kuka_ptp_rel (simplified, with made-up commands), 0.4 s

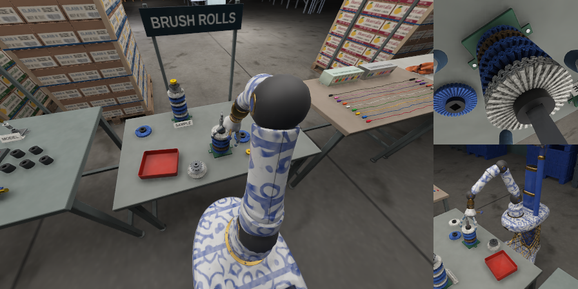R joints 15 17 -2 113 22 39 -62, 518 -76 156, 27 15 -95, 82 48 31, 132, tips 0 -74 146, 64 37 146, -64 37 147. Torso joints 423. Base. Head -17 50. Camera 14 129 723, 61 -19 -77, -29 -96 0

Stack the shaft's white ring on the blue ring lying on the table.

PTP_REL {A1 0.18, A2 0.63, A3 0.25, A4 0.69, A5 0.52, A6 -1.27, A7 -0.67}
GRIP(113.9)
SET_thumb({thumb_x 0.0, thumb_y 9.4, thumb_z 0.0})
SET_index({index_x -10.1, index_y -6.5, index_z -0.1})
SET_middle({middle_x 8.9, middle_y -5.5, middle_z -0.1})
